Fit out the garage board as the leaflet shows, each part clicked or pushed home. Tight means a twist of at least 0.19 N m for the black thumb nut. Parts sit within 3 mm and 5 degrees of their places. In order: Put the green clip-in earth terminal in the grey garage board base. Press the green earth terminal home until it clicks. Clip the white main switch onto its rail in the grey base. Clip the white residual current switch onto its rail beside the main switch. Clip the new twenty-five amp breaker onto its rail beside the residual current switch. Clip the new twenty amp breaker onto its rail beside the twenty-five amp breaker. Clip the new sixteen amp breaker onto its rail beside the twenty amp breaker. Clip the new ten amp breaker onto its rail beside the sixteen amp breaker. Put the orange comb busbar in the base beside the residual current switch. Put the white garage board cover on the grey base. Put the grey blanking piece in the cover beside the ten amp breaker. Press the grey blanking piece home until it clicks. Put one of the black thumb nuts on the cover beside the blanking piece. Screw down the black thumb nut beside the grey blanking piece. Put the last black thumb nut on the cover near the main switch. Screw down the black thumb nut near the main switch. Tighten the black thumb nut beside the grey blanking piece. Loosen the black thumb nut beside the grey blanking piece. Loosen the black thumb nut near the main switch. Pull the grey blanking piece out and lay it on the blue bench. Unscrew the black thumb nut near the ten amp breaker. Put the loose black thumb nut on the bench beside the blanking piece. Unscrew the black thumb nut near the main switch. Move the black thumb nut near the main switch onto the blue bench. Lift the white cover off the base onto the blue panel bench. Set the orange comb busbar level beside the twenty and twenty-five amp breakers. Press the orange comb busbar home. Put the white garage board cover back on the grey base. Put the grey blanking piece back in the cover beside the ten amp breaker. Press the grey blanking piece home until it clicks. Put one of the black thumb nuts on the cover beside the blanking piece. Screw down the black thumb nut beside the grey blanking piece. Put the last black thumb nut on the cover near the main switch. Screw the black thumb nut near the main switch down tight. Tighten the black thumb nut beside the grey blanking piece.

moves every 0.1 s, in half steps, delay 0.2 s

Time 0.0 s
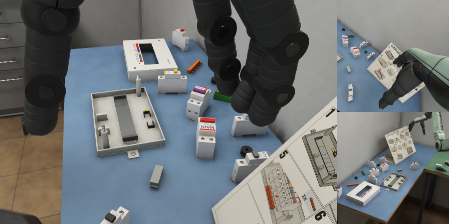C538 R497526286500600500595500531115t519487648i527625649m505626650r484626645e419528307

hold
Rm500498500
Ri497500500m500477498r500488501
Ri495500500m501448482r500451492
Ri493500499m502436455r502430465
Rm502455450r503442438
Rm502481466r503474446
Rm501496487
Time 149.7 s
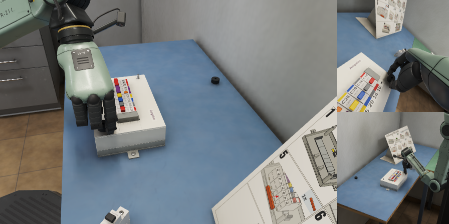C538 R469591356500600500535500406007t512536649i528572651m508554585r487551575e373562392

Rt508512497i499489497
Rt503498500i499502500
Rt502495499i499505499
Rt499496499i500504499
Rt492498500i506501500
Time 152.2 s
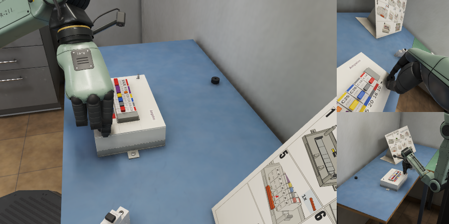C538 R469591356500600500535500406014t520532649i520577651m508554585r487551575e373562392

Rt483506500i515494500
Rt486509500i514492500
Rt494510500i506491499
Rt504511500i498490498
Rt509512499i493489497
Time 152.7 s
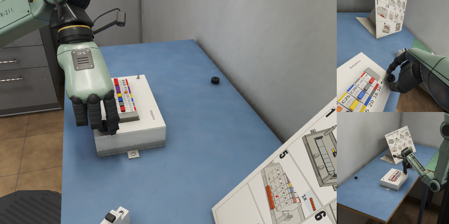C538 R469591356500600500535500406006t502537649i538571651m508554585r487551575e373562392

Rt510507500
Rt510505500i495493498
Rt511505499i495493497
Rt511506499i494493497
Rt511507498i493493497
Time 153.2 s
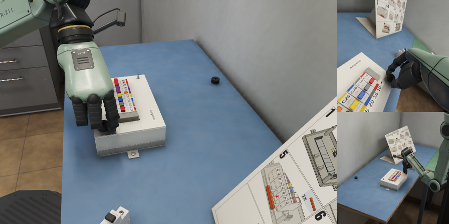C538 R469591356500600500535500406001t506541649i534568651m508554585r487551575e373562392

Rt512508497i493493496
Rt513509497i494492496
Rt512510496i495490496
Rt511511497
Rt505500500i497500500
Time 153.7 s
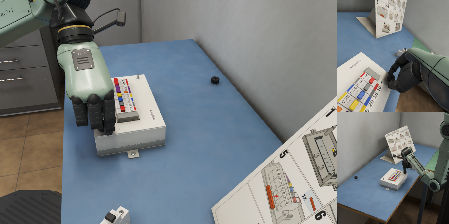C538 R469591356500600500535500406009t515536649i525573651m508554585r487551575e373562392

Rt503498500i498503500
Rt502496500i499505500
Rt498497500i502503500
Rt490499500i508500500
Rt484505500i514495500
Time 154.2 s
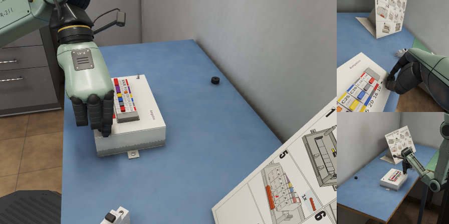C538 R469591356500600500535500406015t521532649i521578651m508554585r487551575e373562392

Rt484509500i515492500
Rt491510499i509491499
Rt500510499i500491498
Rt507511499i494489497
Rt509510499i493489497
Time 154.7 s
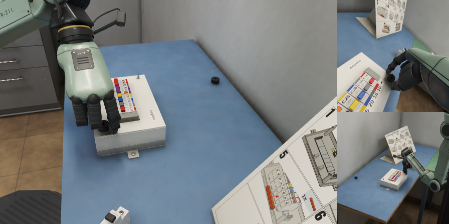C538 R469591356500600500535500406002t502540649i538569650m508554585r487551575e373562392

Rt510506500i495493498
Rt510505500
Rt511505499i495493497
R500502500t512506498i494493497
Rt513507497i493493496
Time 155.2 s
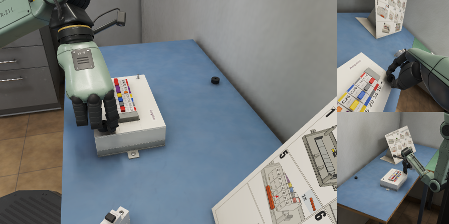C538 R469591356500600500535500406001t506541649i534568651m508554585r487551575e373562392

Rt513508497i493493496
Rt513510497i494491496
Rt511511497i495490497
Rt509512497
Rt504499500i498502500
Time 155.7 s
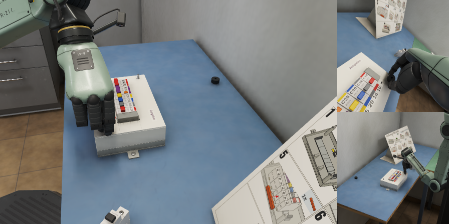C538 R469591356500600500535500406009t516535649i524573650m508554585r487551575e373562392

Rt502496500i499504500
Rt501496500i500504500
Rt494498500i505502500
Rt486503500i512498500
Rt483507500i516493500
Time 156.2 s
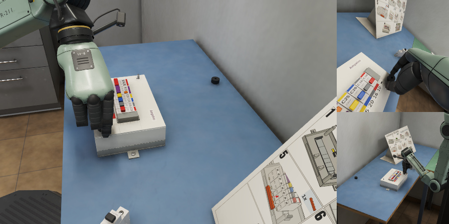C538 R469592356500600500535500406016t520531649i521578651m508554585r487551575e373562392

Rt487509500i512491500
Rt496509499i504491499
Rt505511499i496490498
Rt509511499i493488497
Rt510506500i495492498
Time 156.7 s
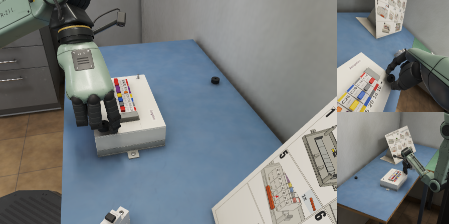C538 R469591356500600500535500406001t502541649i537568650m508554585r487551575e373562392

Rt510506500
Rt511505499i495493497
Rt512506498i494494496
Rt513506498i493494496
Rt513507497i493493496
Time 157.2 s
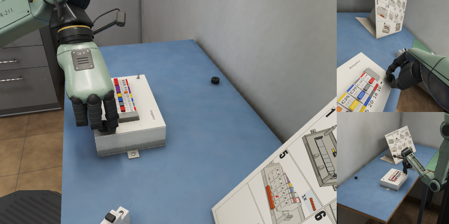C538 R469591356500600500535500406001t506540649i534568651m508554585r487551575e373562392

Rt513509498i493492497
Rt512510497i494490497
Rt511512497
Rt506499500i498500500
Rt503497500i499503500
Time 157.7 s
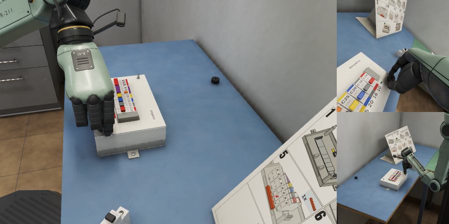C538 R468592356500600500535500406010t517535649i522574651m508554585r487551575e373562392

Rt501496500i499504500
Rt497497499i503503499
Rt489500500i510500500
Rt484506500i515495500
Rt484509500i514491500
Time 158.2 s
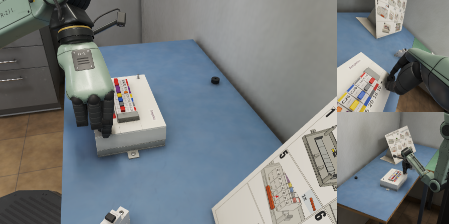C538 R469592356500600500535500406016t518531649i523578650m508554585r487551575e373562392

Rt492510499i507491499
Rt502510499i499490498
Rt509511499i494489497
Rt509510499i493489497
Rt510506500i495493498
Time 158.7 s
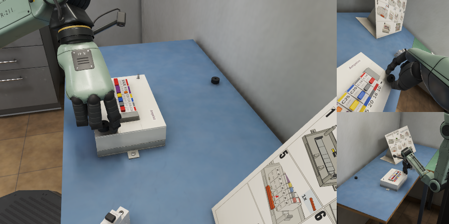C538 R469591356500600500535500406000t503542648i537567650m508554585r487551575e373562392

Rt510506500i495493498
Rt512506499i495493497
Rt513506498i494493496
Rt514507498i493493496
Rt514508497i493492496
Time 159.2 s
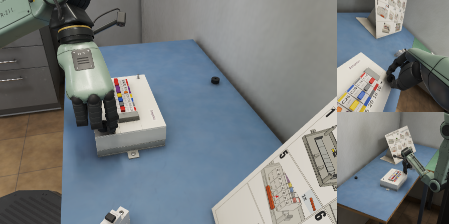C538 R469591356500600500535500406003t507540649i533569651m508554585r487551575e373562392

Rt512510497i493491496
Rt511511497i496489497
hold
Rt503498500i499502500
Rt501495500i499505500
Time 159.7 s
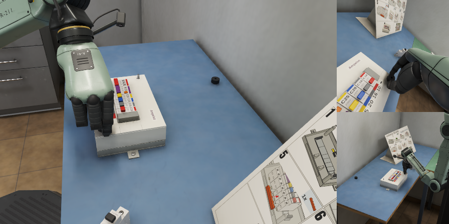C538 R468592356500600500535500406010t519535649i521574651m508554585r487551575e373562392

Rt499496500i501504500
Rt492498500i506501500
Rt485504500i513497500
Rt483508500i515493500
Rt489509499i511491499
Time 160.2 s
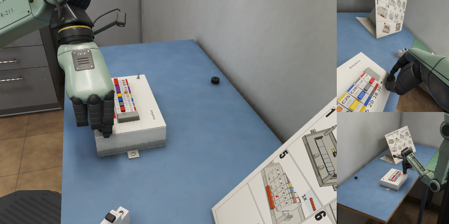C538 R469591356500600500535500406016t516531649i525577651m508554585r487551575e373562392

Rt498510499i502491498
Rt506511499i495489497
Rt509511499i493489497
Rt510506500i495492498
Rt511506500i496493498
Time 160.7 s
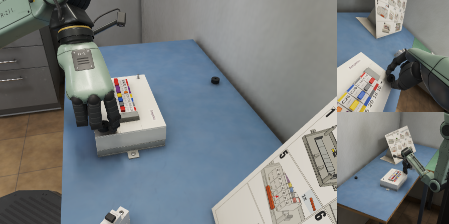C538 R469591356500600500535500406000t503542649i536567650m508554585r487551575e373562392

Rt511506499i495493497
Rt512506499i494493497
Rt512507498i493493497
Rt513508497i493492496
Rt512509497i493491496
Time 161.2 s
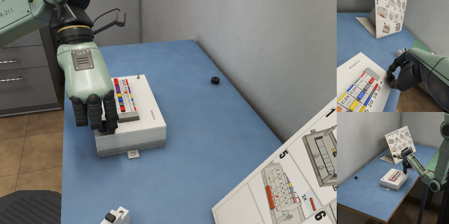C538 R469591356500600500535500406004t509538649i531570651m508554585r487551575e373562392

Rt511511497
Rt510512497i498489497
Rt504499500i498501500
Rt503496500i499504500
Rt501496500i499504500
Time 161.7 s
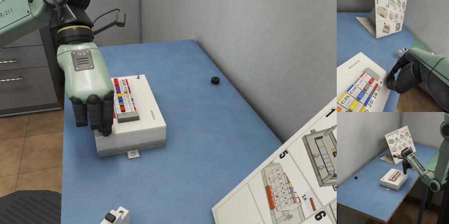C538 R468591356500600500535500406010t519535649i521574651m508554585r487551575e373562392

Rt496498500i504503500
Rt488501500i511499500
Rt483506500i515494500
Rt485509499i514491499
Rt494509499i506491499
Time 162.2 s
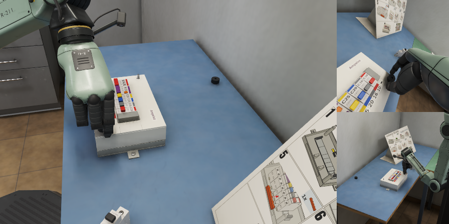C538 R469591356500600500535500406014t512532649i529577651m508554585r487551575e373562392

Rt503510499i498490498
Rt509511499i493489497
Rt510507500i494492498
Rt510506500i495493498
Rt511506499i495493497
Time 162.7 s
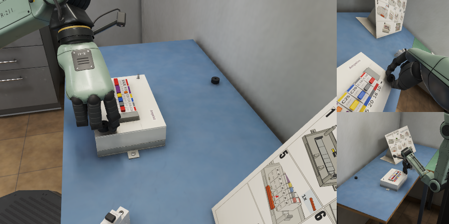C538 R469592356500600500535500406000t504542648i536566650m508554585r487551575e373562392

Rt511506499i494493497
Rt512507498i493493497
Rt512508497i493493496
Rt512509497i493492496
Rt512510497i495491496
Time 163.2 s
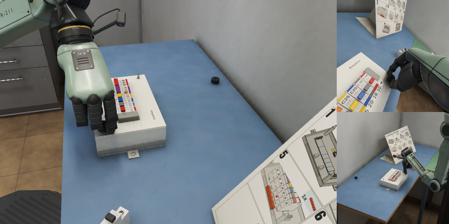C538 R469591356500600500535500406006t510537649i529571651m508554585r487551575e373562392

Rt511511497i497490497
Rt505500500i497501500
Rt503497500i498503500
Rt502496500i499504500
Rt499497500i502503500
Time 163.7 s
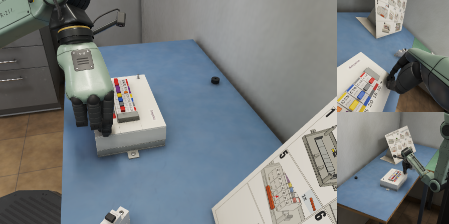C538 R468591356500600500535500406011t519534649i521575651m508554585r487551575e373562392

Rt491500500i508500500
Rt484505500i514496500
Rt483509500i515492500
Rt490509499i509491499
Rt500510499i501491498
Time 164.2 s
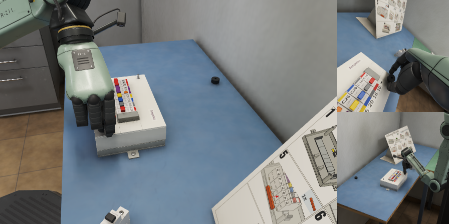C538 R469591356500600500535500406012t508533649i532575651m508554585r487551575e373562392

Rt508511499i495489497
Rt509510499i493489497
R500500500t510506500i495493498
Ri495493498
Rt511505499i495494497
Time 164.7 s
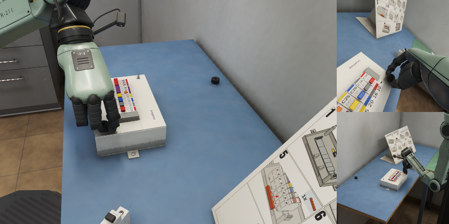C538 R469591356500600500535500406000t504543649i535566650m508554585r487551575e373562392

Rt511506498i494494497
Rt512507498i494493497
Rt512508498i494492497
Rt512509497i494492496
Rt511510497i495491496
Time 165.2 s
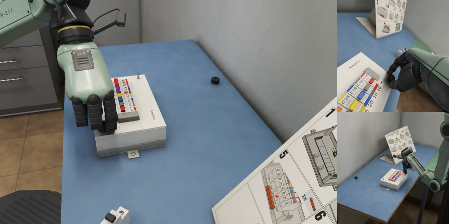C538 R469591356500600500535500406006t510537649i530571651m508554585r487551575e373562392

Rt510511497i497490497
Rt503498500i498502500
Rt502496500i500504500
Rt499496500i501504500
Rt495499500i506501500
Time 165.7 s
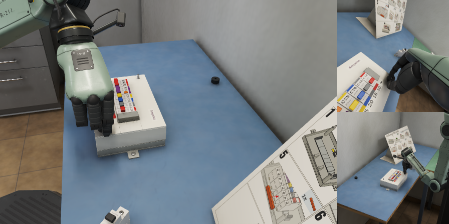C538 R468592356500600500535500406012t517534649i522575651m508554585r487551575e373562392

Rt489503500i511497500
Rt486507500i513493500
Rt489509500i510492500
Rt497509500i503492499
Rt505510499i496490498
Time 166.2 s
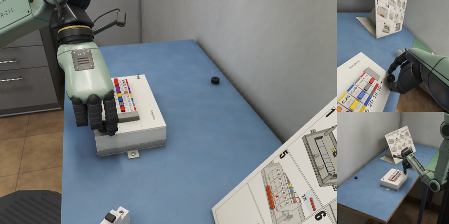C538 R469591356500600500535500406008t505536649i536573651m508554585r487551575e373562392

Rt509511499i492488497
Rt510506500i494492498
hold
Ri497493497
R500502500t509507499
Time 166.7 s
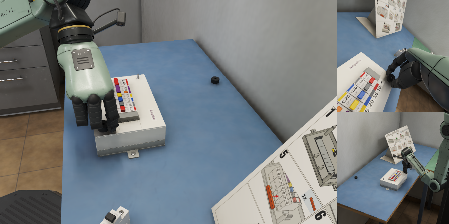C538 R469591356500600500535500406000t505542649i534567651m508554585r487551575e373562392

Rt509507499i496492497
hold
Rt509507499i496492497
hold
Ri497492497
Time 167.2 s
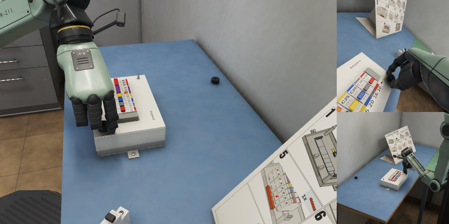C538 R469591356500600500535500406002t507540649i533568651m508554585r487551575e373562392

Rt506510498i497491496
Rt502505499i499496498
Rt498499500i503502500
Rt497496500i503504500
Rt501495500i500505500
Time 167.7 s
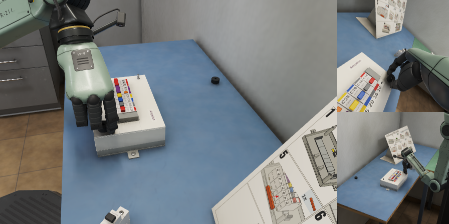C538 R469592356500600500535500406003t506539649i534570650m508554585r487551575e373562392

Rt507493500i494507500
Rt512494500i489506500
Rt512495500i489504500
Rt499501500i501500500m500500501
Rt503501500i497502500m500499504r500498504
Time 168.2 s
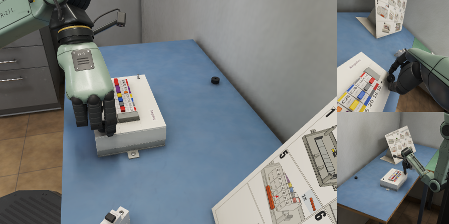C538 R469592356500600500535500406015t516531649i524578650m508554585r487551575e373562392

Rt503501500i496502500m500499505
Rt505505500i494499500r500498504
Rt502506500i498495500
Rt501506500i500494500
Rt501500500i501493500
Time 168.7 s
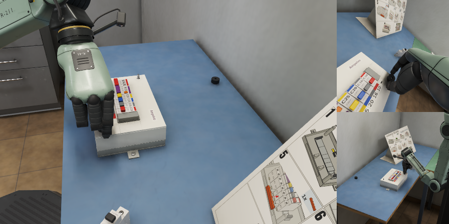C538 R469591356500600500535500406012t518534649i520577651m508552590r487548579e373562392

Rt501505499i501496499m500500499
Rt501509498i501493498m500500497r500500498
Rt502514496i502490496m500499496r500500496
Rm500500496
Rm500500496r500500496
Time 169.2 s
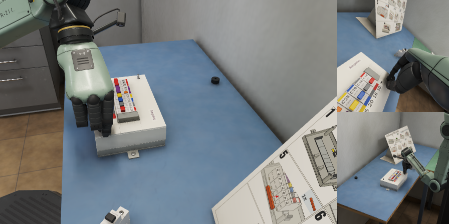C538 R468591356500600500535500406009t518535649i521575650m508552587r487548578e373562392

Rt502512497m500500496r500500497
Rm500500496r500500497
Rm500500496r500501497
hold
Ri501490497m500500496r500501497
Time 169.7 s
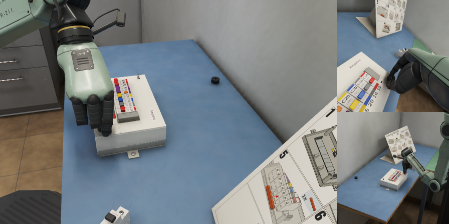C538 R468592356500600500535500406009t519535649i522575650m508553581r487549572e373562392

hold
Rm500501497r500501497
hold
hold
Rr500501499
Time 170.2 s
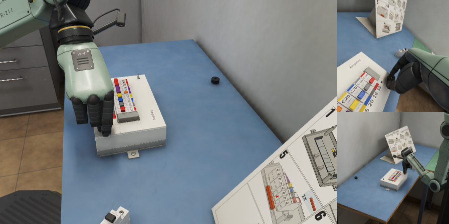C538 R468592356500600500535500406010t518535649i521575650m508554576r487550568e373562392

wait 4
Rt501506498i501494498m500500501r500500501
Rt500496500i501504500m500500503r500499502
Rt498496500r500499503
Rt493498500i507503500m500500503r500499503
Rt487503500i512497500m500500503r500500503
Rt485508500i515493500r500500502
Rt489509500i510491500m500500502
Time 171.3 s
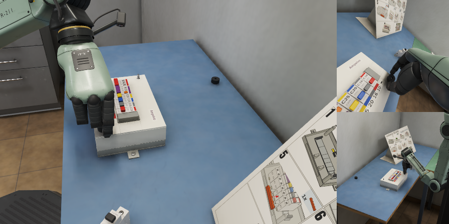C538 R469592356500600500535500406015t514532649i526578650m508553580r487550571e373562392

Rt497509500i502491499r500500501
Rt506510500i496490498m500500502
Rt510511499i493489497r500500501
Rt511506500i495493498
Ri495494498r500499501
